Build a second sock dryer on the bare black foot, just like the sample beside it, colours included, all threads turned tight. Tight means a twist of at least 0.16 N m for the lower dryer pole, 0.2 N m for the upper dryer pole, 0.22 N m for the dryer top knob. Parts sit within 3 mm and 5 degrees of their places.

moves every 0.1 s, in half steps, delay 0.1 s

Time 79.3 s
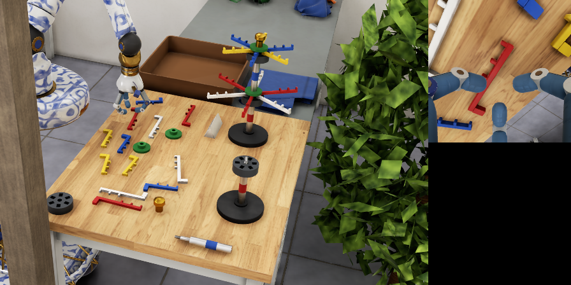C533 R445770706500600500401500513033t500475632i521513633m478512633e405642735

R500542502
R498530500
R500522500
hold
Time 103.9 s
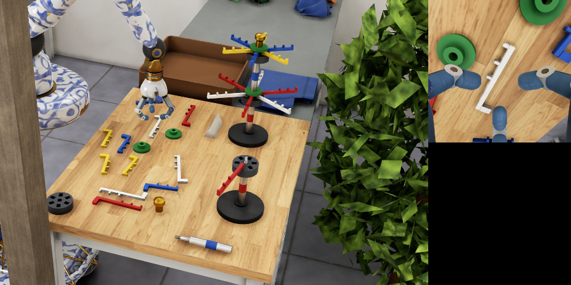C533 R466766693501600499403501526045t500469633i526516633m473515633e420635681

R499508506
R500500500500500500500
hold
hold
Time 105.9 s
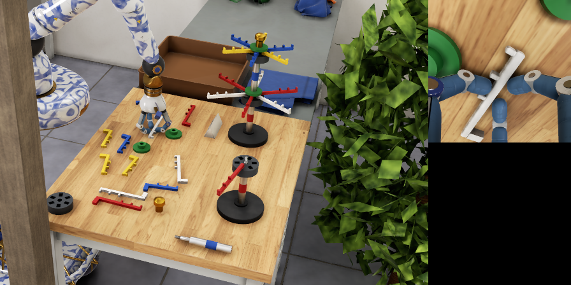C533 R466781695501600499403501523019t500482632i515509633m485509633e430645684

Rt500504500i495497500m505497500
Rt500499500i495497500m501500500
Ri495497499
Ri495496499m499500499
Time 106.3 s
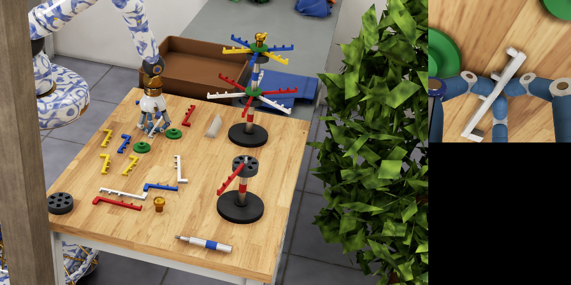C533 R466781695501600499403501523012t500483633i510507634m488507633e430645684

Rt500502499i499498499m502498499
Rt500507497i495496495m508495495
Rt500511493i490493490m513492490
Rt500513492i486491487m515491488
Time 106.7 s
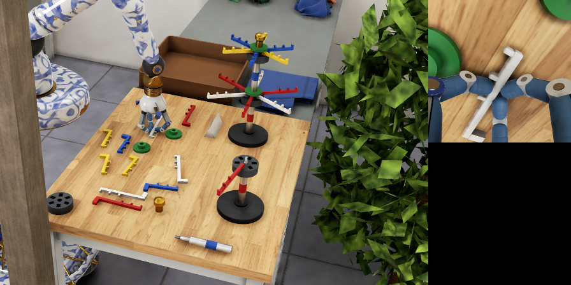C533 R466781695501600499403501523008t500484633i507506632m491506632e430645684

Ri488490489m510491491
Ri488490489m511491490
hold
Rt500513492
hold
R500498500
R500492500
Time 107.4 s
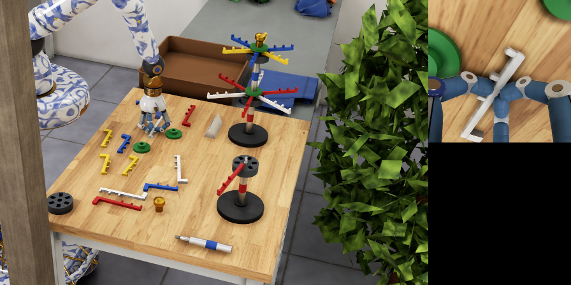C533 R466781695501600499403501523005t500484632i505506631m493506631e430645684

R500482500
R500466500
R500450498
R508432485496506501500
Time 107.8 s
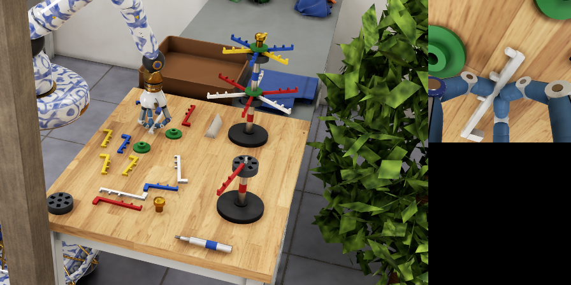C533 R466775695501600499403501523005t500484632i505506631m493506631e428642683

R516418467489514504500
R525414446483520504500
R535416430477526503500e470474516
R539420419471532500500
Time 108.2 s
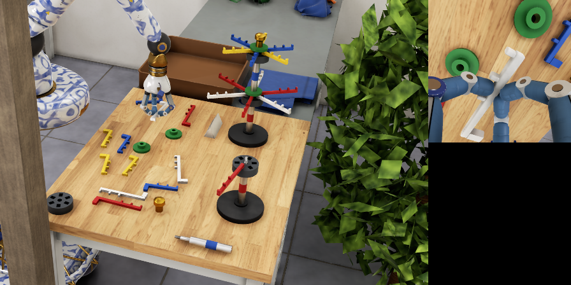C533 R470757685499599490406502534005t500484632i505506631m493506631e419634682

R542426415467534499500
R543434411464534498500
R544438408460534495500
R544444408457532490500
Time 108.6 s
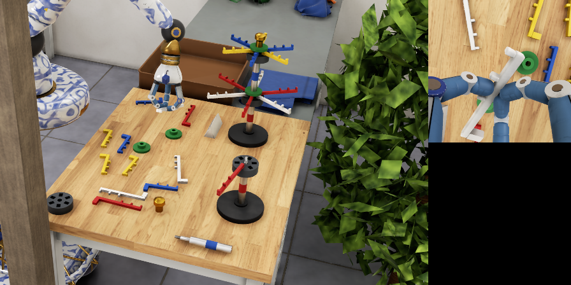C533 R478741666495594467418514555005t500484632i505506631m493506631e417632686

R544450406454532485500
R547456404453532483500
R546462406451530480500
R544470406448526476500
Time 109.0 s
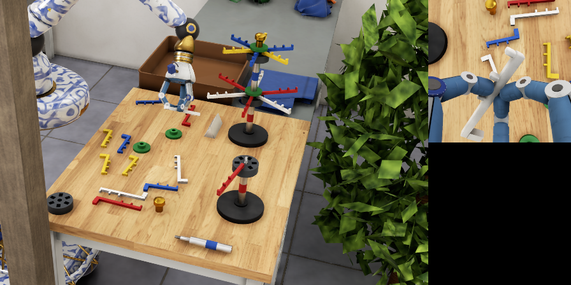C533 R488730645492580440436542565005t500484632i505506631m493506631e422637689

R545476404447524473500
R545482404446522469500
R545490404444518467500
R544496406445512465500
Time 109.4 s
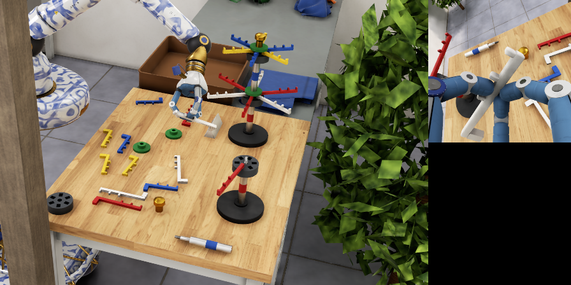C533 R497724623492554416460576552005t500484632i505506631m493506631e432648694

R544504408445508461500
R542518409448504459500
R539530412449500462500
R529542435460496470500
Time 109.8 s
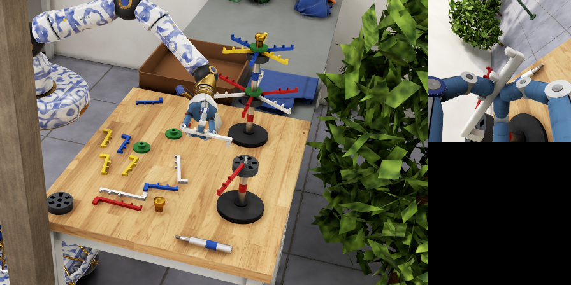C533 R506725603496520402488597520005t500484632i505506631m494506631e444668695

R519548461475494482500
R508534481488496491500
hold
hold
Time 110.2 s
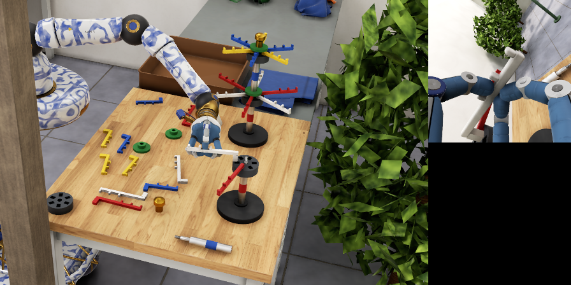C533 R509733595499504400500600504005t500484632i505506631m494506631e449688692

R500500502500498500500
R502500500
hold
R500500500
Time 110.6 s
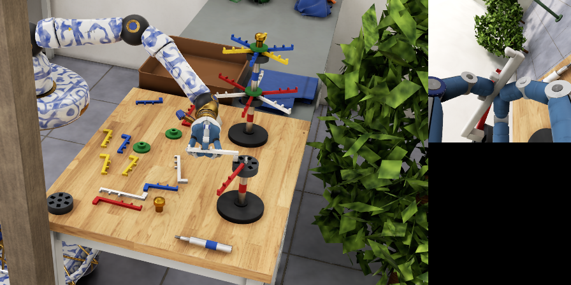C533 R510733595500504400500600504005t500484632i505506631m494506631e449688693

R502500499503498497500
R507502497506496493500
R507504496506496493500
R505506497
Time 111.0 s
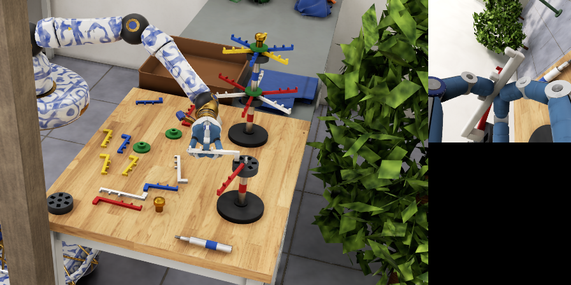C533 R511733595502507400503600507005t500484632i505506631m494506631e449687693

R500506500
R500506500
R500506500
R500510500
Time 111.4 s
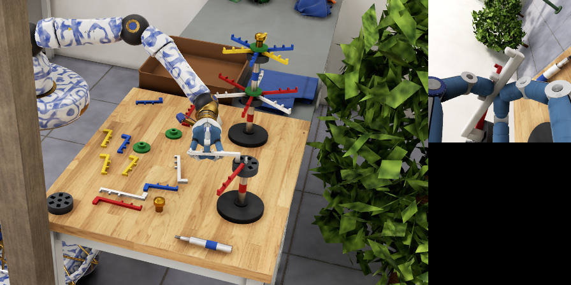C533 R511735595502507400503600507005t500484632i505506631m494506631e449688692

R500508500
hold
hold
hold
R500508500502500500500
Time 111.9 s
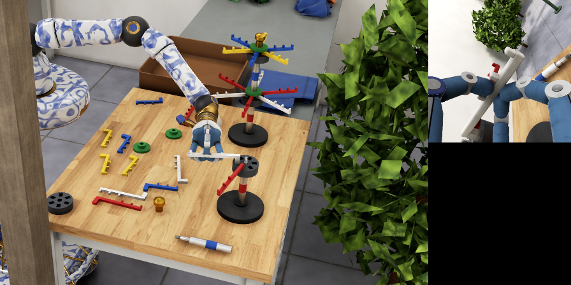C533 R511736595502507400503600507005t500484632i505506631m494506631e449689692

R500514500
R500518500499500504500
R501516496495496505500
R502510482496482501500
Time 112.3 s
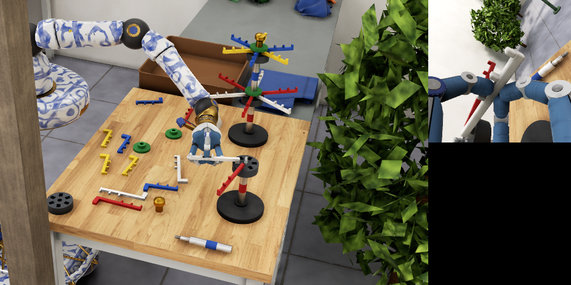C533 R511739595502507400502600507005t500484632i505506631m494506631e450691691

R502504466498466500500e496496536
R504502458500454498500
R506502454500450498500
R508500455500452498500e497562532
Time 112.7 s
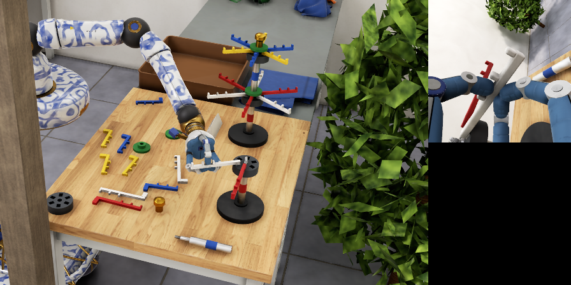C533 R513740587530505405501600505005t500484633i505506631m494506631e449692697

R508498459500458500500
R509502459500460500500
R518506459502456499500
R529508455502446499500
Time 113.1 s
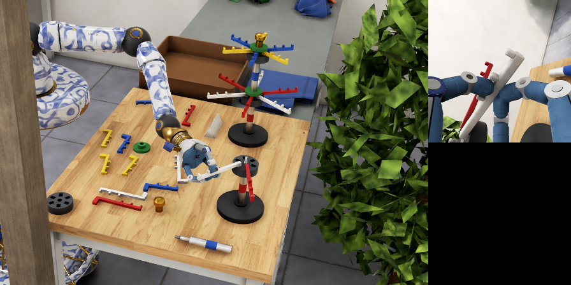C533 R518740579559504419499600505005t500484633i505506631m493506631e450700697

R528506451502442499500
R524498460501454496500e492610453
R522492474501464496500e485662492
R530496497500470498500e480612479
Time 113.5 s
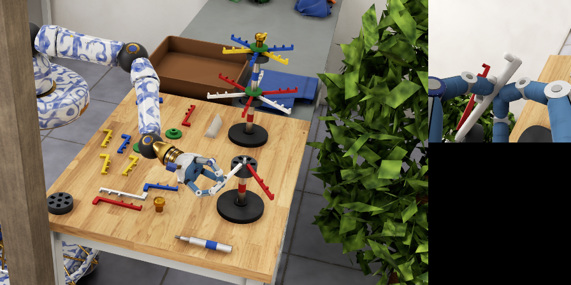C533 R524742572584505446498600505005t500484633i504506631m493506631e450705679

R507502496500488498500e489546487
R493502503500502498500
R493498504500506498500
hold
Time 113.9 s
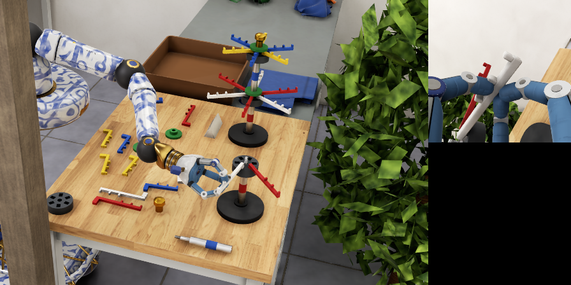C533 R526742572587505451498600506005t500484633i505506631m493506631e447719678

R500500500498500500500
hold
hold
R499494498499500506500e493530504
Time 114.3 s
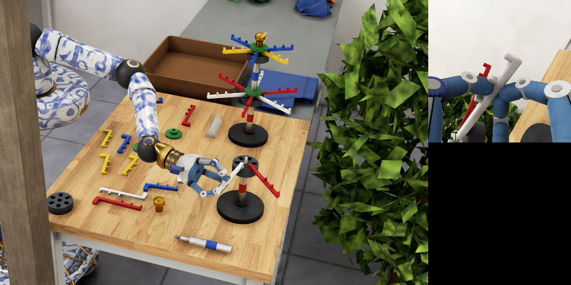C533 R525742572587504450498600506005t500484633i505506631m493506631e447720679

R496484491497500514500e469596501
R502488500495500511500e458612496
R503500505497500503500t500513491
hold
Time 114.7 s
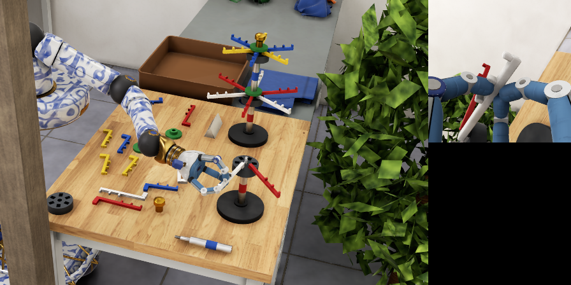C533 R526741571586511450490599504005t500484633i505506631m493506631e442734679

R501502502
hold
hold
hold
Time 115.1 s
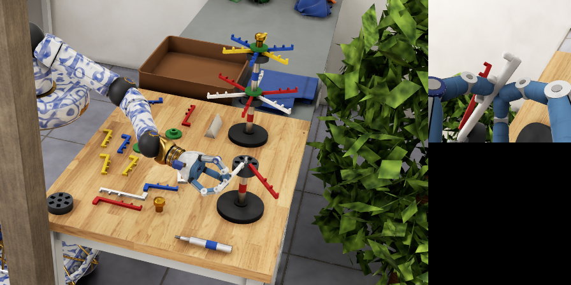C533 R526742572586510450490599504005t500484633i505506631m493506631e441736679

hold
R500500500t500507496i494495495m506495495
R500502500t500500501i499500500m501500500
Rt500499500i501500500m499500500e504492501
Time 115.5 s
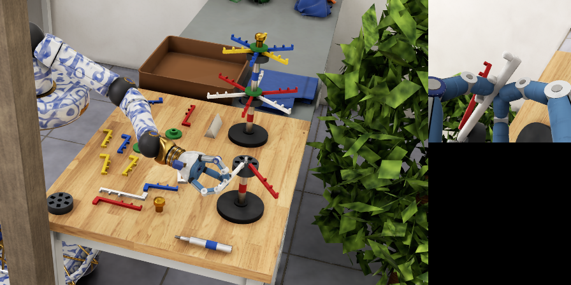C533 R526742572586510450490599504005t500484633i505506631m493506631e441736679

Rt500498500i501501500m498501500
Rt500498499i502501499
Rt500497499i502501499m498502499
Rt500492499i511505500m491505500
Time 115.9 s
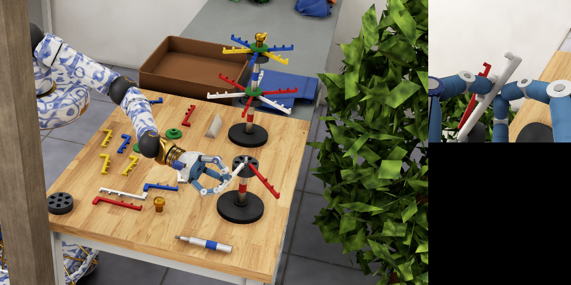C533 R526742572586510450490599504010t500482633i507507631m491507631e442735679

Rt500488499i516507501m486507501
Rt500488501i517508502m484507502
Rt500493501i512505501
Rt500498501
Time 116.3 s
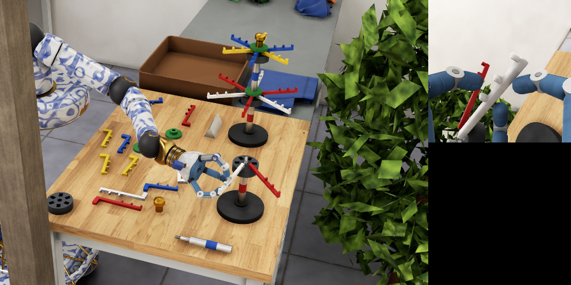C533 R526742572586510450490599504039t500469633i522514632m478513632e442735679

hold
Rt500501499
Ri501500500
R500502500
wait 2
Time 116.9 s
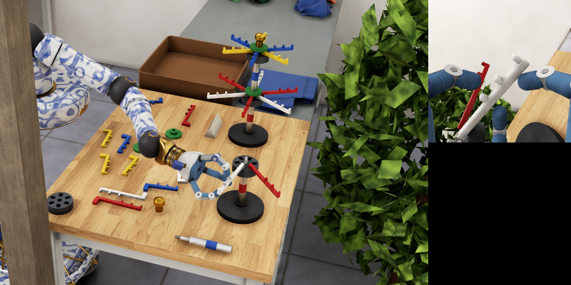C533 R526742572586510450490599504045t500469633i526515632m474515633e442735679

hold
R488498507
R472496516
R455492526
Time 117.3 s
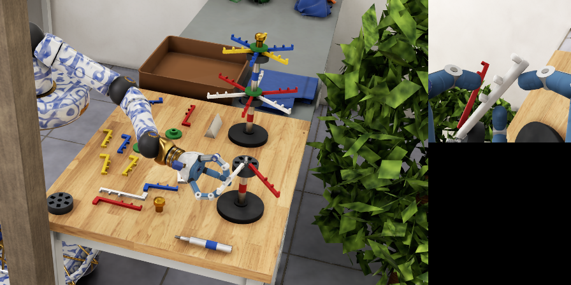C533 R525742572586510450490599504045t500469632i526515632m474515633e442736680

R442490536500500498500
R443486552506502491500e505488569
R449484568513504480500e515454588
R455486586517506471500e513434602
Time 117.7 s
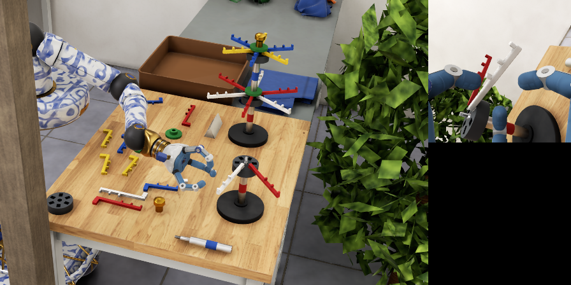C533 R514740580586509450493600506045t500469632i527515632m474515633e442736691

R457492597520510466500e505422610
R460496604523512462500
R461496606524514460500
R463496604524516460500
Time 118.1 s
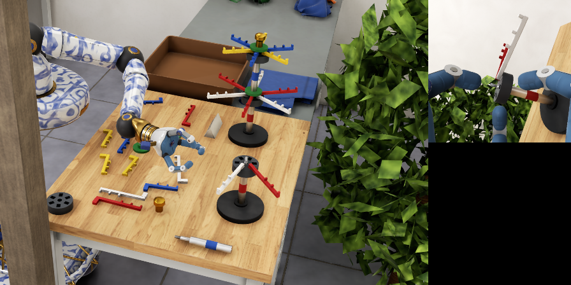C533 R504737601583495444519596519045t500469632i527515632m474515633e442723715

R464496601524518460500e444474610
R468498593523518464500e438478599
R474500586522518468500
R481500574519516472500
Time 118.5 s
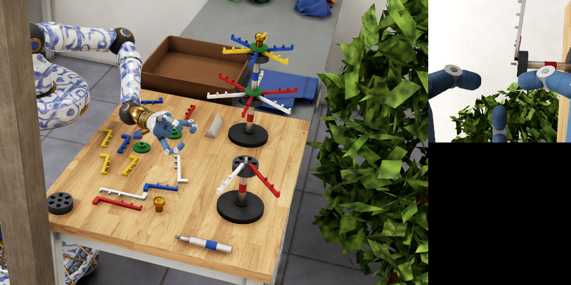C533 R496736622572484433548582531045t500469632i527515632m474515633e430717738

R486502558516514477500
R489502547514512483500
R490500545512512482500
R489500555515514479500
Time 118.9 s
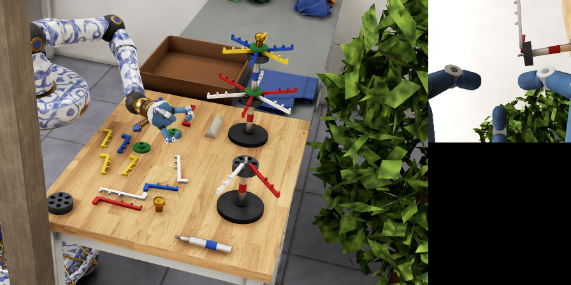C533 R492735635561481423564568535045t500469632i527515632m474515633e421711749

R488502571522518474500
R486502585527524471500
R485502593532528468500
R486502595536530467500
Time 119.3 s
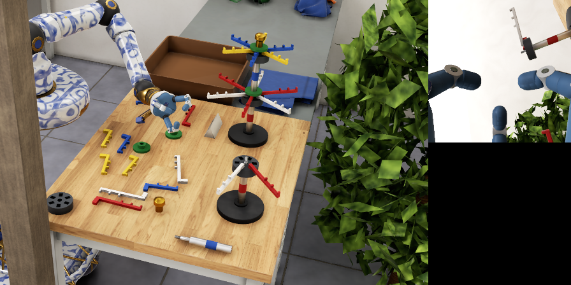C533 R488736650547484413580549534045t500469632i527515632m474515633e417696754

R490502598540532468500
R496502598542534471500
R500504597546534472500
R503504593549534472500
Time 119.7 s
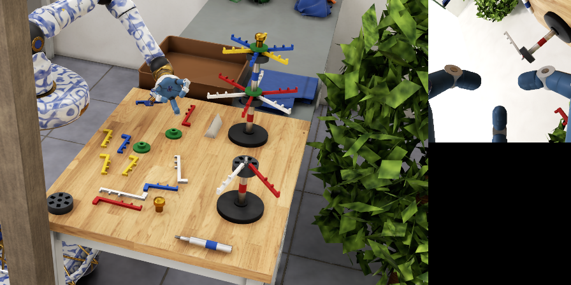C533 R485737671523503403595520523045t500469632i527515632m474515633e415677751

R506504590553532475500
R511508587556530478500
R516510584558528481500
R521512579561526483500
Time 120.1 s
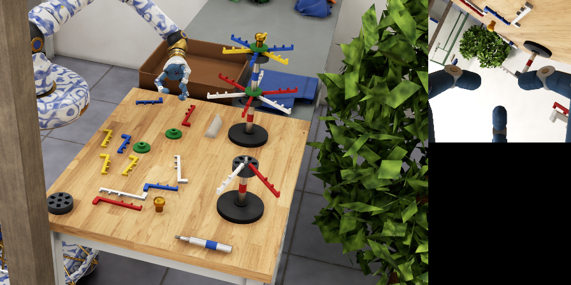C533 R485739691504539408600497503045t500469632i527515632m474515633e417666744

R524516573565522484500
R527522570567518487500
R529526568568516489500
R532534565570510492500
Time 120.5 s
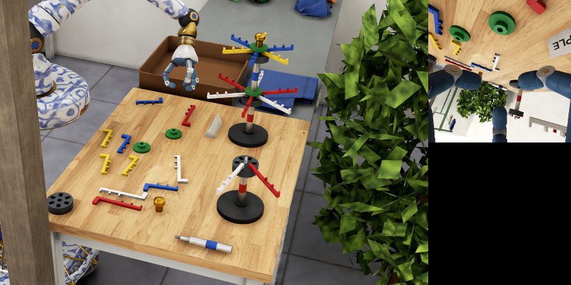C533 R489744709497577436598490483045t500469632i527515632m474515633e421657734

R532544559569506493500
R531558552565502495500
R530572546557500495500
R522572530540500497500
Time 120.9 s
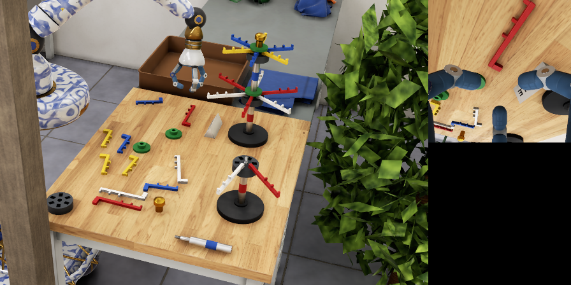C533 R496755724499598480597496475045t500469632i527515632m474515633e427653721

R511562513521500499500
R503538503511500498500
hold
hold
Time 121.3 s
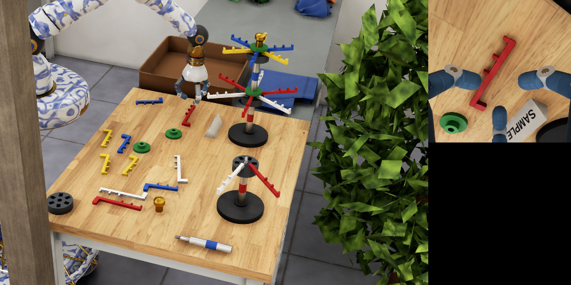C533 R499767730500600499597500475045t500469632i527515632m474515633e433658716

hold
R499526498498502500500t500501500i498499500m502499500
R497552495t500503500i496498500m504498500
R499556496
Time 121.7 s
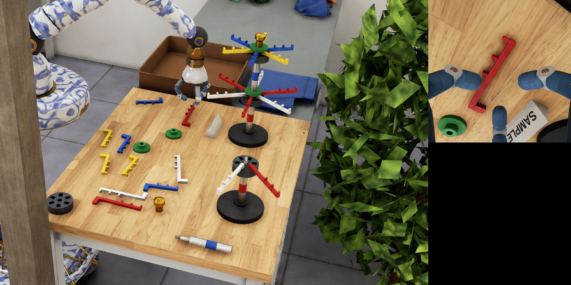C533 R499770729500600499597500474045t500469632i526515632m474515633e434659716

R499544498t500504500i496498500m503498500
R500532500500502498500i498499499m502499499
R500522500t500506497i493496496m507496496
R500510500500500500500t500500499i498499499m502499499
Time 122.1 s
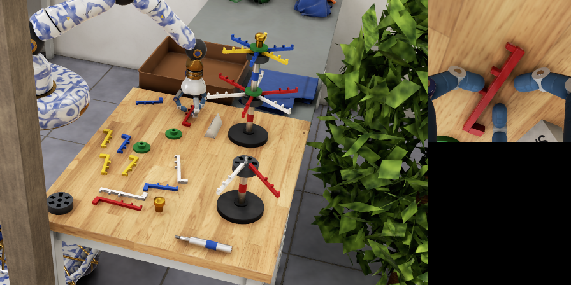C533 R498780729500600499596499473036t500474632i522513632m478513632e437665716

Rt500504498i494496497m506496497
Rt500499502i503501502m497502502
R499500498t500499502
Rt500500502i501500503m499500503
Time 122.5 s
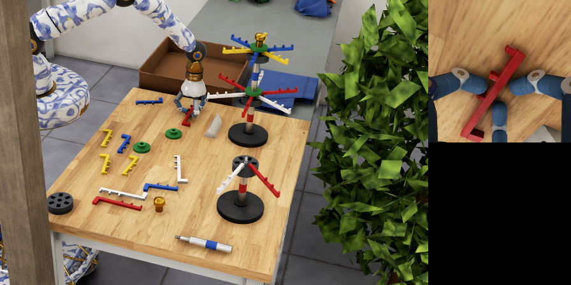C533 R498781729500600499596499473026t500477631i518510630m482510630e437666717

Rt500504501i497499501m503498501
R500502500
Rt500505500i496498500m504498500
Rt500504501i496498501m504498501
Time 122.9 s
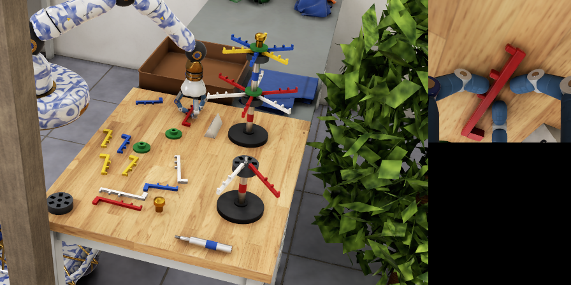C533 R498781729501600499596499473025t500479632i518510632m482510632e437666716

hold
Rt500503501i496498501m504498501
Rt500504500i496498500m504497500
Rt500499500i496497500m505497500
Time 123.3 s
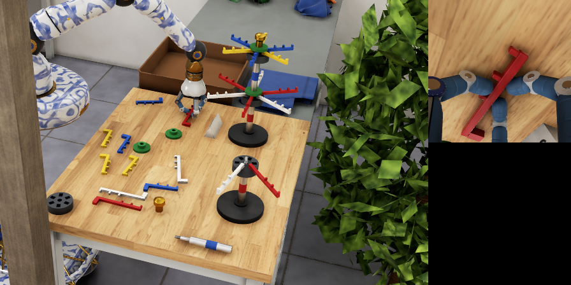C533 R498781729501600499596499473017t500483633i514508633m486508633e437666716

Ri496497500m500499500
Ri496497500m499500500
Ri496497500
Ri496497500
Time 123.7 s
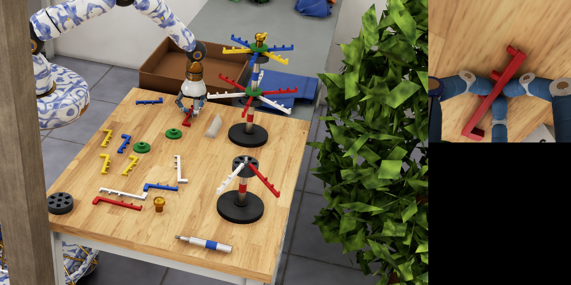C533 R499781729501600499596499473013t500482632i510506633m488507633e437666716

Ri500499500m501500500
Rt500505498i495497496m507496496
Rt500510494i490494491m512493491
Rt500513492i486491487m515491487
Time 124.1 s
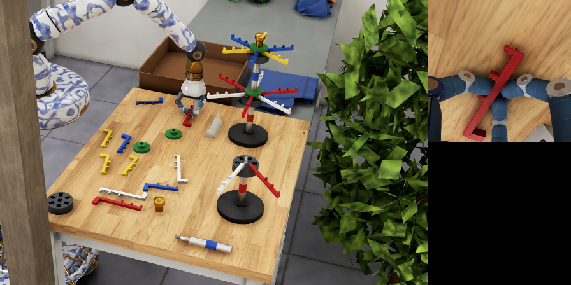C533 R499781729501600499596499473011t500482632i508505632m489507632e437666716

Ri488491489m511492491
Ri489490491m511492491
Ri490490491
hold
R500500500
R500494500
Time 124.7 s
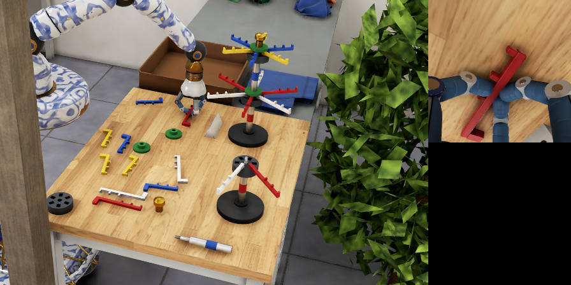C533 R498781729500600499596499473006t500484632i505506631m493506630e437666716

R500482500
R500466500
R500450498500502498500t500512492i491489490
R501434486503512495500
